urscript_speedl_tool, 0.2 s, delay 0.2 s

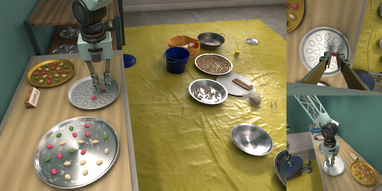R -179 617 722, 0 100 0, 99 0 14, 21. Camera 658, 0 68 73, 100 0 0

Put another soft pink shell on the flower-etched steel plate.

speedl(in_tool([0.000, 0.000, -0.044, 0.00, 0.00, 0.00]), a=5)
rq_move(216)
